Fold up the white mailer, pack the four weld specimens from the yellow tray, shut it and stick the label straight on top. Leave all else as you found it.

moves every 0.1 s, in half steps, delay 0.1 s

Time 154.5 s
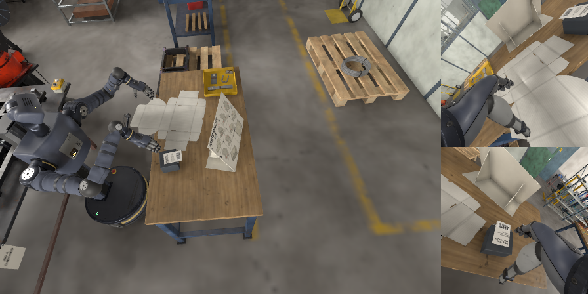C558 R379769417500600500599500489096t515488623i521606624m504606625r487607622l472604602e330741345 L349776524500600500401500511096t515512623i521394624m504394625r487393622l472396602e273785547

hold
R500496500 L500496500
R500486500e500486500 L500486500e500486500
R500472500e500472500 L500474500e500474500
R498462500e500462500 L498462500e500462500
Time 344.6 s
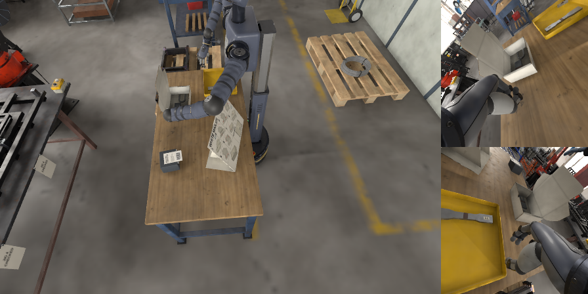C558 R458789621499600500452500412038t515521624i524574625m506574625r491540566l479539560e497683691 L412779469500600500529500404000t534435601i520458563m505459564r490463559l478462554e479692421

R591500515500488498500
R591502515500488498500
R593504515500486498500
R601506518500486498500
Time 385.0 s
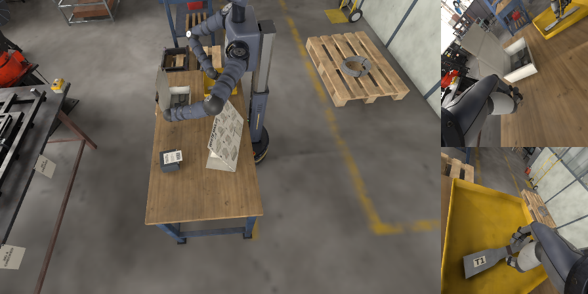C558 R479812587500600500553500585027t515526624i524568625m506568625r490540566l479540560e435732626 L411779469500600500529500404000t534435601i520458563m505459564r490463559l478462554e479691421

R500498500500462500500
R500498500500462500500t500497500i500502500m500502500e499506474
R500500500500462500500m500501500e506514482
R502502502500462500500i500502500m500501500e513522489
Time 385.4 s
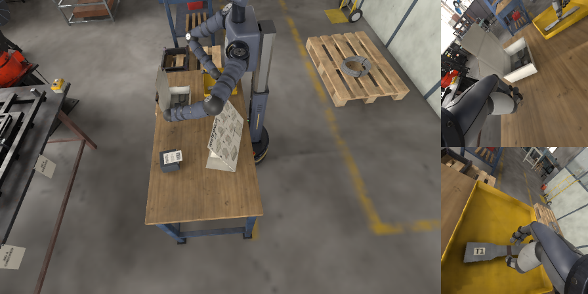C558 R479812587500600500530500595032t515524624i524570625m506571625r490540566l479540560e435732621 L411779469500600500529500404000t534435601i520458563m505459564r490463559l478462554e479691421

R500500502500462500500m500501500
R500500500500462500500t500498500m500502500
R500500500500462500500
R500500500500464500500i500501500
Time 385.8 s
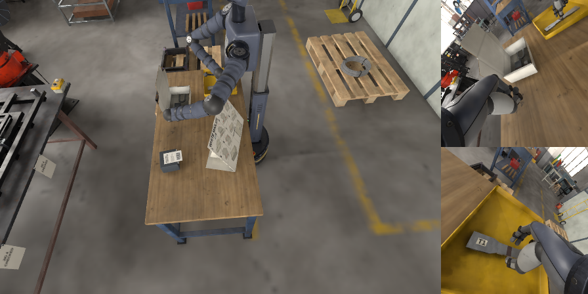C558 R479812587501600500497500600036t515522624i524572625m506573625r490540566l479540560e435734615 L412779469500600500529500404000t534435601i520458563m505459564r490463559l478462554e479691421

R500500500500474502500
R500500502500484502500
R500508502500492500500
R500518500e508512503
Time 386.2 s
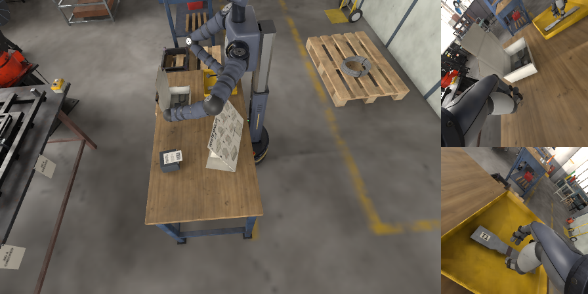C558 R479812587500600500483500599037t515521624i524573625m506573625r490540566l479540560e435734612 L412779469500600500529500404000t534435601i520458563m505459564r490463559l478462554e479691421

R500524500e517524514
R500524500e520528520
R500516502e515520514
hold
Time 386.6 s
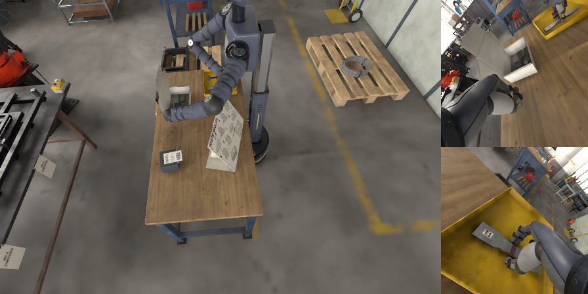C558 R479817587500600500483500599037t515521624i524572625m506573625r490540566l479540560e438738615 L412779469500600500529500404000t534435601i520458563m505459564r490463559l478462554e479691421

R500504500500500500500
Rt500503500m500499500
Rt501511499i499496500m500495499r500501498l500500498
Rt501519496i499492499m500491498r500500497
Rt502521495i499489498m500491497r500500497l501500497
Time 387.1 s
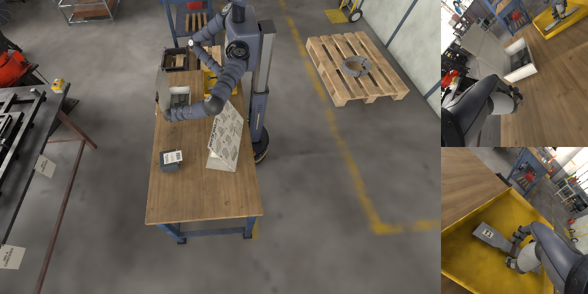C558 R479817587500600500483500599025t516529623i523571625m506568624r490540564l479540558e438739615 L412779469500600500529500404000t534435601i520458563m505459564r490463559l478462554e479691421

R502504500t501516495i499489498m500492498r500500497
Rt501514496m499491498r500500497l501500498
Rr500500497l500500498
Rt501515495m499491497r500500497l500500498
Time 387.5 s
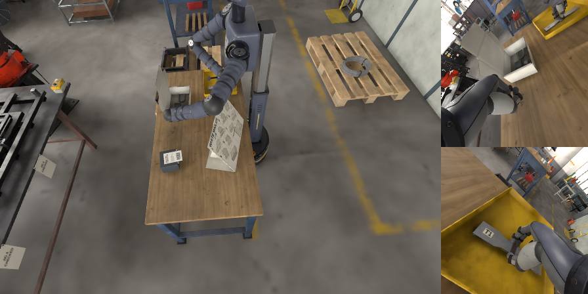C558 R479817587500600500483500599020t516531623i523567625m506566624r490540561l479540556e438739615 L412779469500600500529500404000t534435601i520458563m505459564r490463559l478462554e479691421

Rt501516495i500492498m500490497r500500497l500500498
Rl500501498
Rr500501498l500501498
hold
Rr499501498l500501498
hold
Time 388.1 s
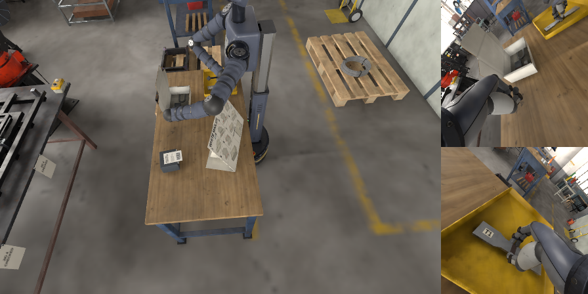C558 R479817587500600500483500599020t516531623i524567624m506566624r490541556l478541551e438739615 L412779469500600500529500404000t534435601i520458563m505459564r490463559l478462554e479691421

hold
Rr500502499
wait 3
R500500498
R500496498
R500490498
R500486500
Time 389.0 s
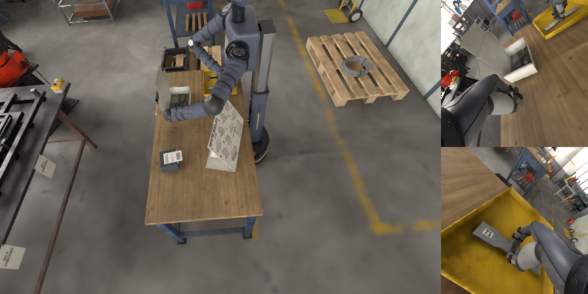C558 R479816587500600500483500599020t516531623i524566625m506566625r490543556l478541551e438738615 L411779469500600500529500404000t534435601i520458563m505459564r490463559l478462554e479691421

R500484500t501518495i499491499m499489496
R502482500
R502476500
R500484500t501507497i499493498m500495499
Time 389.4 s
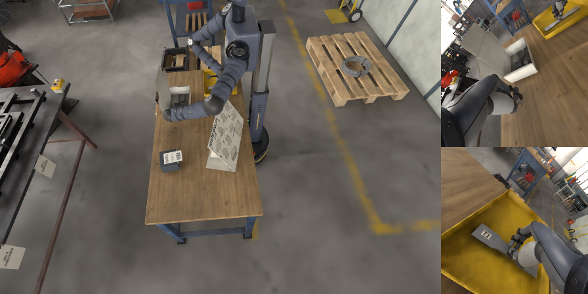C558 R479813587500600500483500599000t517546619i523559624m505556621r490543556l478541551e437737615 L412779469500600500529500404000t534435601i520458563m505459564r490463559l478462554e479691421

R500494502t500504499
Rt498489506i501500502m501502504r500498510l501498509
R500500500t498490506m501502504
Rt499494504i501499501m501501503
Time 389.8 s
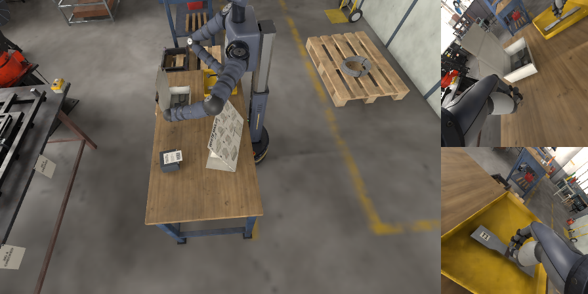C558 R479811587500600500483500599002t515540623i524558625m506557625r490540563l479539558e437736615 L411779469500600500529500404000t534435601i520458563m505459564r490463559l478462554e479691421

R500500500t500502501i500496500m500496501l500500502
R500490502500502500500t500499500i500498500m500499500
R500460502500506500500t500498500
R500442500500512500500t500494500i500504500m500505500
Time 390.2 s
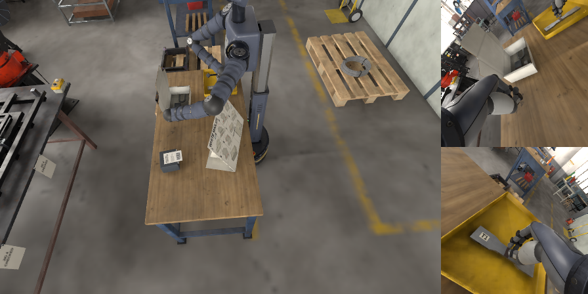C558 R479807587500600500485500599001t515539624i524555625m506555625r490541566l479539560e436735616 L412779469500600500529500404000t534435601i520458563m505459564r490463559l478462554e479691421

R502462500500524500500i500504500
R500490500500534500500t500495500i500505500m500505500
R500500500500538500500t500495500i500505500m500505500
R500500500500538500500t500495500i500505500m500505500
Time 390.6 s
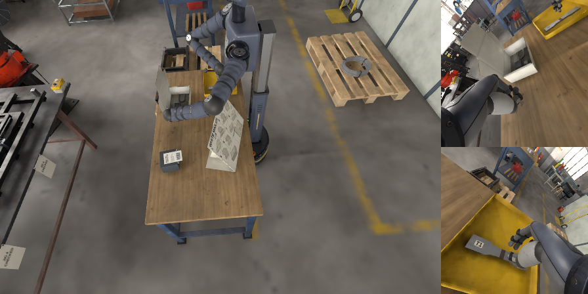C558 R479803587500600500508500600013t515533624i524560625m506561625r490541566l479539560e436734621 L412779469500600500529500404000t534435601i520458563m505459564r490463559l478462554e479691421

R502502500500538500500t500493500i500507500m500506500
R502502500500538500500t500495500i500505500
R500500500500538500500t500493500i500507500m500507500
R500500500500538500500t500496500i500504500m500504500
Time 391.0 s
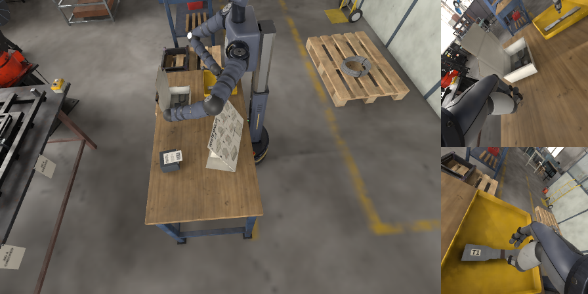C558 R479803587500600500536500593026t515526624i524568625m507567625r490541566l479539560e438735628 L412779469500600500529500404000t534435601i520458563m505459564r490463559l478462554e479691421

R500500500500538500500t500493500i500507500m500507500
R500500500500538500500
R500500500500538500500
R500500500498538500500
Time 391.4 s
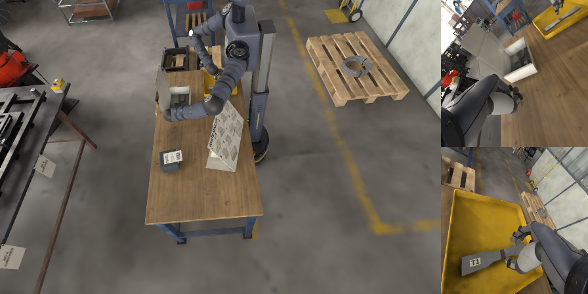C558 R479803587500600501562500579039t515520624i524574625m507574625r490541566l479539560e440735635 L412779469500600500529500404000t534435601i520458563m505459564r490463559l478462554e479691421

R500500500498538500500
R500500500500538500500
R500500500500538500500
R500498500500538500500
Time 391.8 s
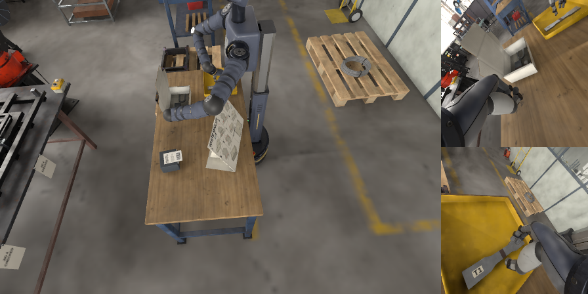C558 R479803587500600500582500557040t515520624i524575625m507574625r490541566l479539560e443735642 L412779469500600500529500404000t534435601i520458563m505459564r490463559l478462554e479691421

R500498500500538500500
R502498500500538500500
R502500502498538500500
R500500502498536500500
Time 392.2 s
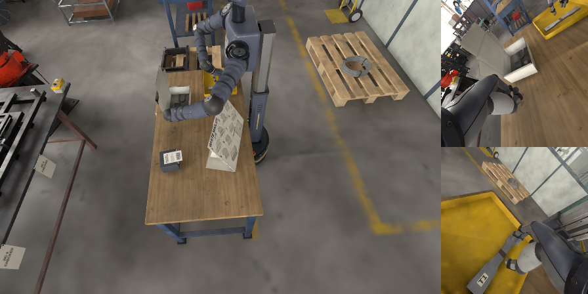C558 R479802587500600500594500534040t515520624i524575625m507574625r490541566l479539560e446734648 L411779469500600500529500404000t534435601i520458563m505459564r490463559l478462554e479691421

R500500500500536500500
R500500500500538500500
R500500500500538500500
R500500500500538500500
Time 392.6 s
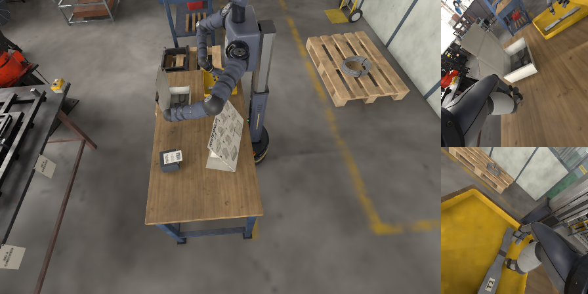C558 R479802587500600500600500502040t515520624i524575625m507574625r490541566l479539560e453733657 L411779469500600500529500404000t534435601i520458563m505459564r490463559l478462554e479691421

R500500500500538500500
R500500500498538500500
R502500500498538500500
R500500500500538500500
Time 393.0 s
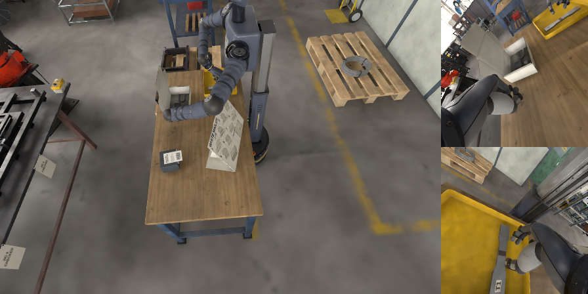C558 R479802587500600500596500473040t515520624i524575625m507574625r490541566l479539560e459732664 L411779469500600500529500404000t534435601i520458563m505459564r490463559l478462554e479691421

R500500500500538500500
R500500500500538502500
R500500502500538502500
R502500502500538500500
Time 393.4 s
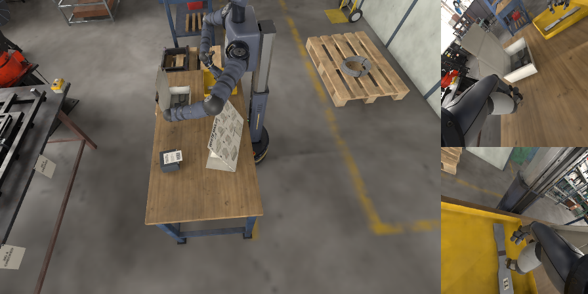C558 R479802587500600500584500446040t515520624i524575625m507574625r490541566l479539560e466730671 L411779469500600500529500404000t534435601i520458563m505459564r490463559l478462554e479691421

R502500500500538500500
R500500500498538500500
R500502500498538500500
R500502500500536500500
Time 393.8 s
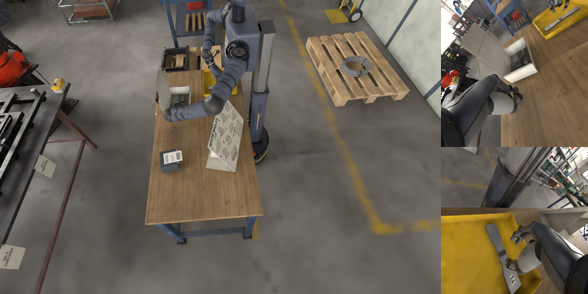C558 R479803587500600500568500426040t515520624i524575625m507574625r490541566l479539560e471728675 L412779469500600500529500404000t534435601i520458563m505459564r490463559l478462554e479691421

R500502500500536500500
R500502500500538502500
R502500500500538502500
R502500500500538500500
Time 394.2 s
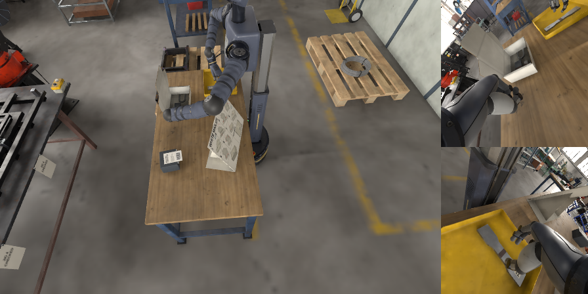C558 R479803587500600500541500409040t515520624i524575625m507574625r490541566l479539560e479725680 L411779469500600500529500404000t534435601i520458563m505459564r490463559l478462554e479691421

R500502500500538500500
R500502500500536500500
R500502500500528500500
R500500500498518502500
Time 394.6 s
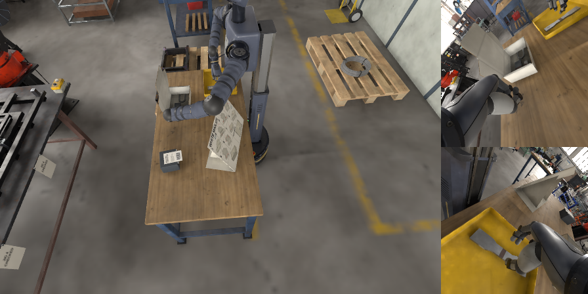C558 R479803587501600500516500401040t515520624i524575625m507574625r490541566l479539560e485724682 L412779469500600500529500404000t534435601i520458563m505459564r490463559l478462554e479691421

hold
hold
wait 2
Rt501495501i499506502m499494497
Rt500485502i496517502m498481484
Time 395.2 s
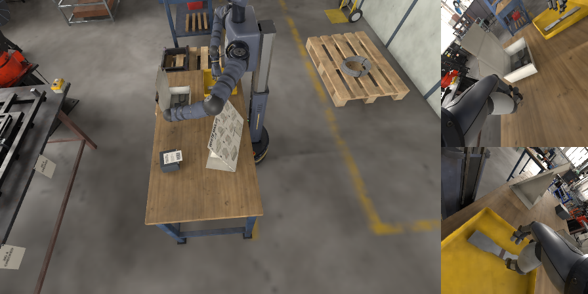C558 R479803587500600499513500401040t515519624i524575625m506574625r490541566l479539560e486724683 L411779469500600500529500404000t534435601i520458563m505459564r490463559l478462554e479691421

Rt500475500i495524500m499471466
Rt500474498i494524497m501476459
Ri495515496m501489467
Rm501497486
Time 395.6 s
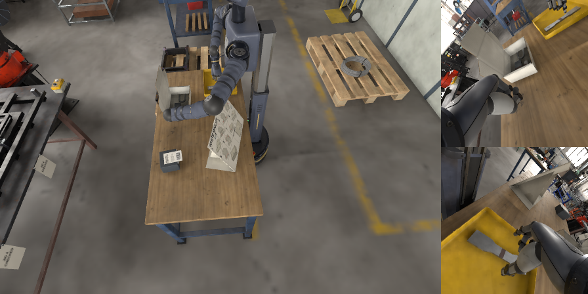C558 R479803587500600499513500401061t515496625i519599626m505545593r490541566l479539560e486724683 L412779469500600500529500404000t534435601i520458563m505459564r490463559l478462554e479691421

Ri498502499m500500494
Rm500501497
Rm500501497
hold
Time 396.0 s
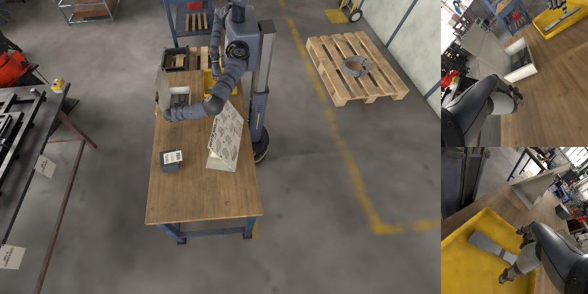C558 R479803587500600500513500401070t515488623i515603625m506544575r490541566l479539560e486724683 L412779469500600500529500404000t534435601i520458563m505459564r490463559l478462554e479691421

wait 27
R500504500t500502501i499500500
R500508500t500504501i500499500
R500508500t500509503i500495502m500500499l500500499
R500506500t500503501i500497501m500500499l500499500
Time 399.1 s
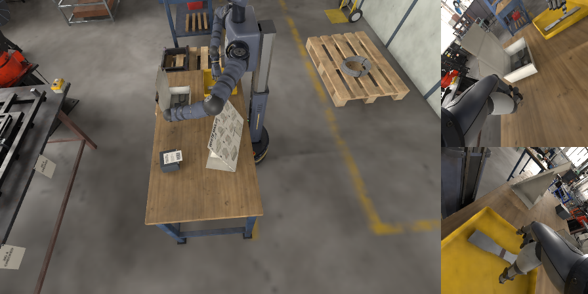C558 R479804587500600500513500401067t515490624i515602625m506544575r490541566l479539560e486725682 L412779469500600500529500404000t534435601i520458563m505459564r490463559l478462554e479691421

R500508500t500505502i500493502l500500499
R500508500t500515502i500482502m500500498r500500498l500500498
R500508500t500502499i500498499m500500501r500500501l501500500
R500508500i500503498m500500501r500500501l500500501
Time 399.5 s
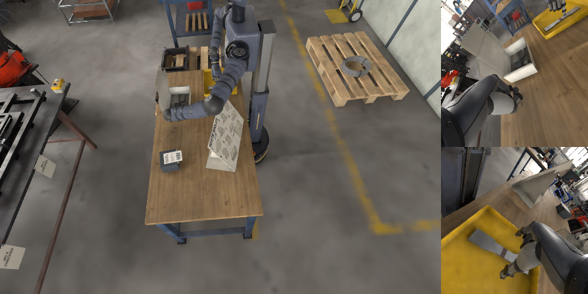C558 R479806587500600500513500401049t515502626i515588628m506544573r490541565l478539558e486726682 L412779469500600500529500404000t534435601i520458563m505459564r490463559l478462554e479691421

R500508500t500495498i500505498
R500508500t500502499i500497499
R500508500t500505500i500495499
R500508500t500505499i500495495
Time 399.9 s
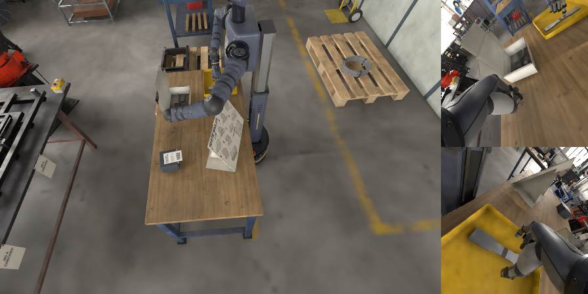C558 R479808587500600499513499401052t515500624i515591625m506544574r490541566l478539560e486726681 L412779469500600500529500404000t534435601i520458563m505459564r490463559l478462554e479691421

R500508500t500505496
R500506500t500510498i500492499m500500499r500500499l501500499
R500506500t501522499i502480498m500500497r500500497l501500497
R500508500t500500498i500497492m500500501r500499500l501500500
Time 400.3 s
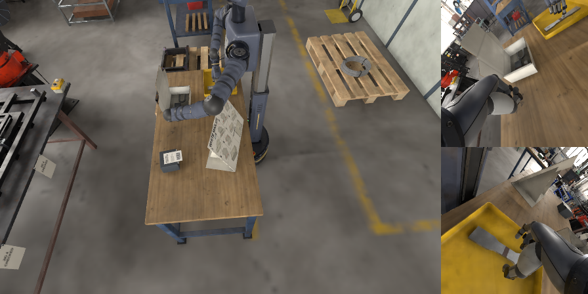C558 R479809587500600500513500401039t515510622i515584622m506544574r490541566l479539559e486727681 L412779469500600500529500404000t534435601i520458563m505459564r490463559l478462554e479691421

R500508500t500496493i500503492m500500501r500500501l500500501
R500508500t499494490i499508493
R500508500i500500493
R500508500t500503492i500496494
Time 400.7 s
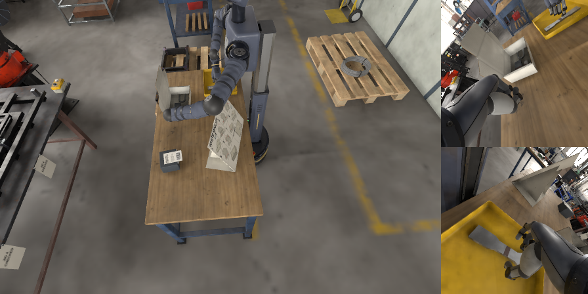C558 R479811587500600499513500401036t515512615i515581613m506544574r490540566l479539560e486728681 L412779469500600500529500404000t534435601i520458563m505459564r490463559l478462554e479691421

R500508500t501505493i501496496
R500508502i501496499
R500506502t501504498i501496500
R500506500t501504499i500499500
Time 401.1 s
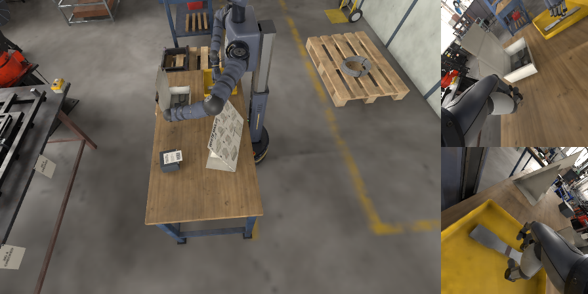C558 R479813587500600500513500401029t516516607i516576608m506544574r490540566l479539560e486729680 L412779469500600500529500404000t534435601i520458563m505459564r490463559l478462554e479691421

R500506498t501507498i501494498m500500498r500500498l500500499
R500506500t500502500i500499500m500500501r500499500l501500500
R500512500t500502499i500496499m500500499r500500499l500500499
R500518500t500498501i500502501m500500501r500500501l500500501
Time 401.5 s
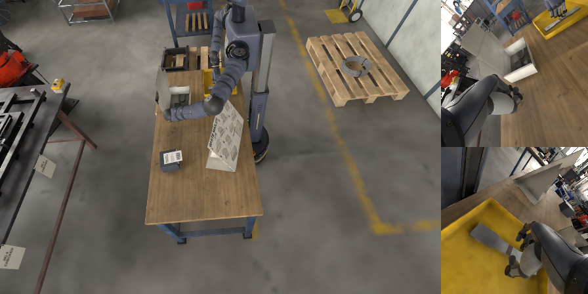C558 R479815587500600500513500401021t517522606i517572607m506544574r490540565l479539559e485730680 L412779469500600500529500404000t534435601i520458563m505459564r490463559l478462554e479691421

R500522500
R500522500i500502501
R500522500
R500520500
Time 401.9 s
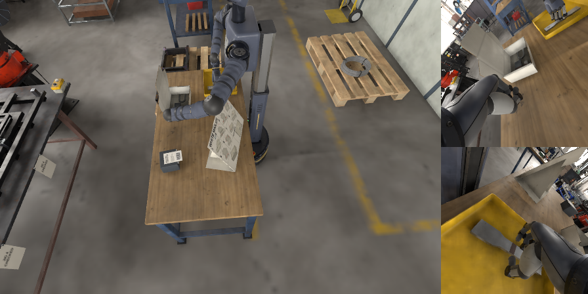C558 R479819587500600500513500401023t517520607i517573608m506544574r490540566l479539560e485732678 L412779469500600500529500404000t534435601i520458563m505459564r490463559l478462554e479691421

R500512500
hold
R500502502502500500500
hold
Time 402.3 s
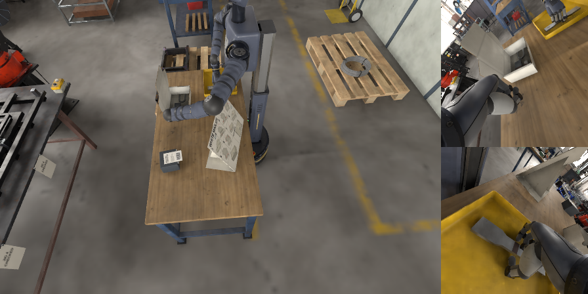C558 R479821587500600499513499401023t517520607i517573607m506544574r490540566l479539560e485733678 L412779469500600500529500404000t534435601i520458563m505459564r490463559l478462554e479691421

Ri499501500
Rt500505500i500496501
hold
Ri500495501
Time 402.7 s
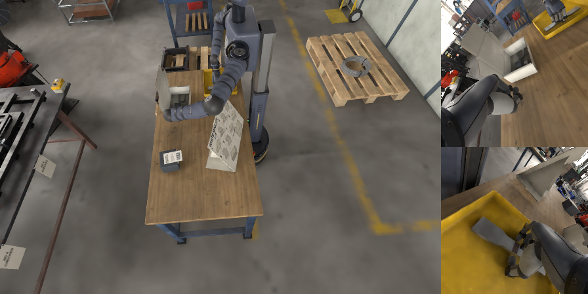C558 R479821587500600500513500401019t517523607i517570608m506544574r490540566l479539560e485733678 L412779469500600500529500404000t534435601i520458563m505459564r490463559l478462554e479691421

Rt501503500i501495500
Ri501495500
Ri500495500
Rt500502500i500498501
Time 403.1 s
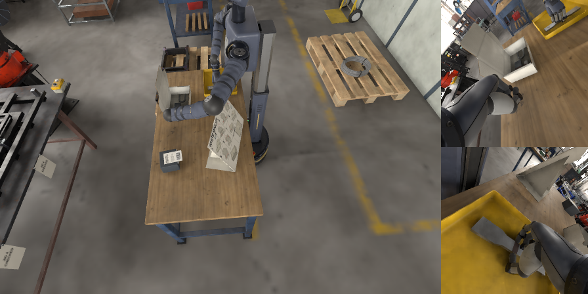C558 R479821587500600500513500401013t517526607i518566607m506544574r490540566l479539560e485733678 L412779469500600500529500404000t534435601i520458563m505459564r490463559l478462554e479691421

Rt500503500i500501500
Rt500504500
Rt500502499i500497499l500500499
Rt500506497i501491497m500500497r500500497l500500497
Rt501511495i502486494l501500497
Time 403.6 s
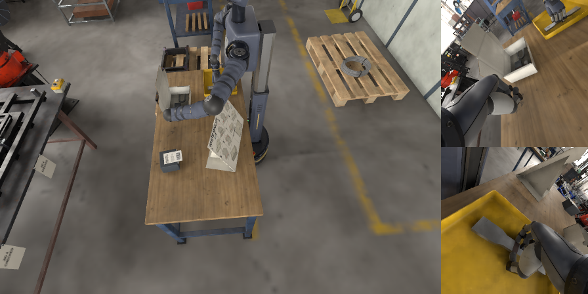C558 R479821587500600500513500401011t517529606i517566607m506544574r490540566l478539560e485733678 L412779469500600500529500404000t534435601i520458563m505459564r490463559l478462554e479691421

Rt501512495i503486494m500500497r500500497
Ri502486494m500500497r500500497l501501497
Rt501513494m500500497
Ri502486493m500500497r500500497
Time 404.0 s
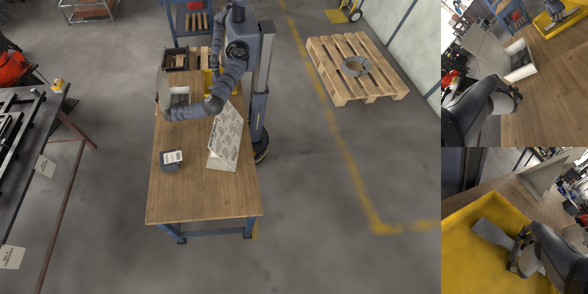C558 R479821587500600500513500401010t517529606i517565608m506544569r490540561l479540555e485733678 L412779469500600500529500404000t534435601i520458563m505459564r490463559l478462554e479691421

Rm500500497r500500497l500500498
hold
Rm500500497r500501497l500500498
hold
Rm500500497l500501498
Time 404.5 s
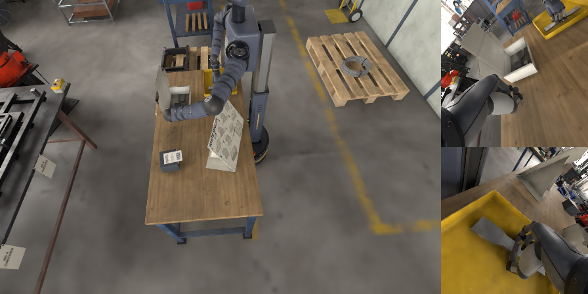C558 R479821587500600500513500401010t517529606i518565607m506544565r490541557l479540552e485733678 L412779469500600500529500404000t534435601i520458563m505459564r490463559l478462554e479691421

hold
Rm500501498r499501499l500501499
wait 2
R500498502r500502499l500501500
R500494502
R500488500
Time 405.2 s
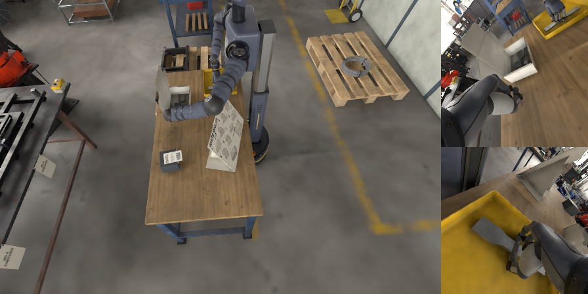C558 R479821587500600500513500401011t518529607i518564608m506545562r490543556l478542551e485733678 L412779469500600500529500404000t534435601i520458563m505459564r490463559l478462554e479691421

R500484496
R500482496
R500480498
R500476500
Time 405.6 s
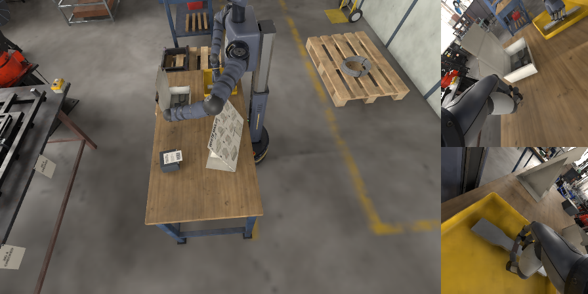C558 R479819587500600500513500401011t518529607i517564608m506545562r490543556l478542551e485732678 L411779469500600500529500404000t534435601i520458563m505459564r490463559l478462554e479691421

R500478500
R500488500
R500494498
hold
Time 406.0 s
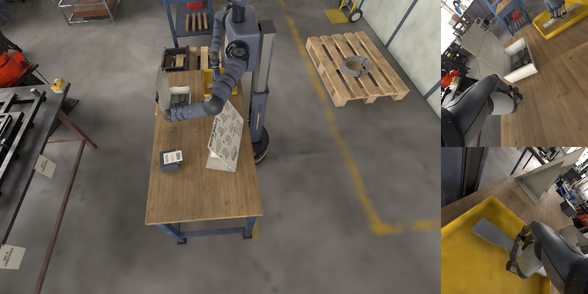C558 R479816587500600500513500401011t518529607i517564608m506545562r490543556l478542551e485730679 L411779469500600500529500404000t534435601i520458563m505459564r490463559l478462554e479691421

hold
R500476500
R500454500
R500436500
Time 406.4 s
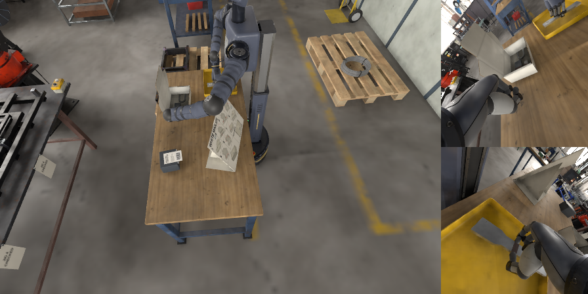C558 R478811587500600500513500401011t518529607i517564608m506545562r490543556l478542551e486728681 L411779469500600500529500404000t534435601i520458563m505459564r490463559l478462554e479691421

R498428500
R482426500500506498500
R462432502500510498500
R437454504500516500500
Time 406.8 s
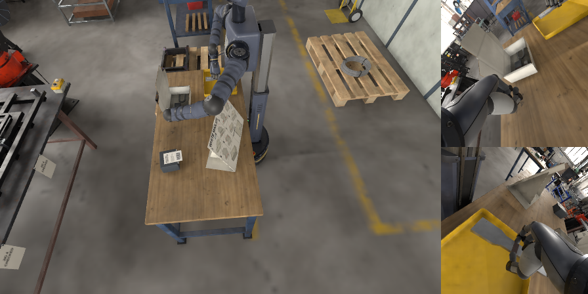C558 R474796587500600500509500400011t518529607i517564608m506545562r490543556l478542551e485721684 L412779469500600500529500404000t534435601i520458563m505459564r490463559l478462554e479691421

R419476504500520500500
R409488503500522500500e473494493
R409492503500522500500
R411494505500522500500
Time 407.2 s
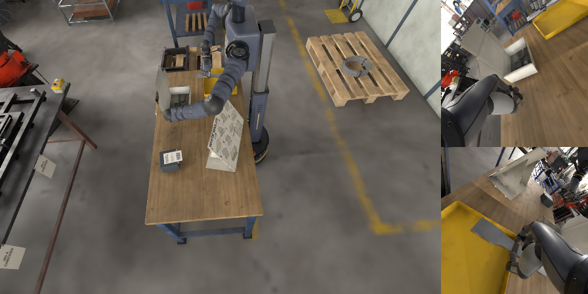C558 R458793588500600500495500400011t518529607i517564608m506545562r490543556l478542551e482719684 L411779469500600500529500404000t534435601i520458563m505459564r490463559l478462554e479691421

R411492505500522500500
R409492503500522502500
R411492503500522502500
R411492505500522500500
